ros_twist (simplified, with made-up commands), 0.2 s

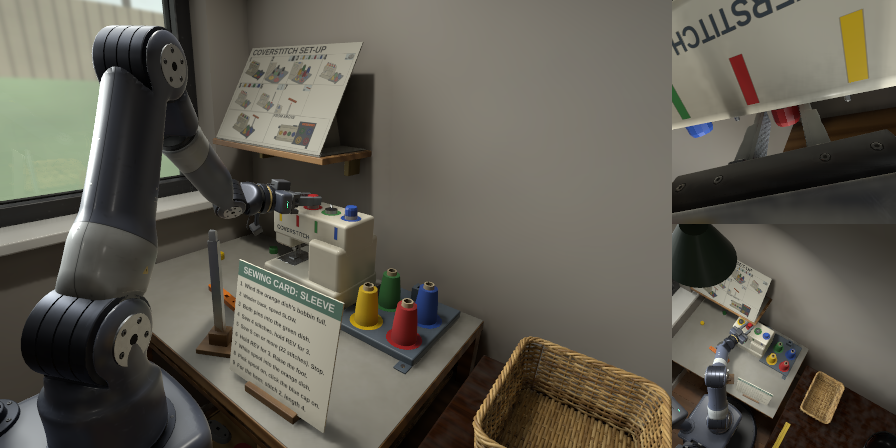R 616 136 259, 97 -21 -14, 21 98 -1, 35. Base. Camera -62 -491 520, 73 59 -33, 64 -77 4

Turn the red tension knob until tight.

twist: {linear: {x: 0.073, y: -0.026, z: 0.001}, angular: {x: 0.00, y: 0.00, z: 0.00}}
gripper: {position: 0.035}
cmd_vel: {linear: {x: 0.000, y: 0.000}, angular: {z: 0.00}}
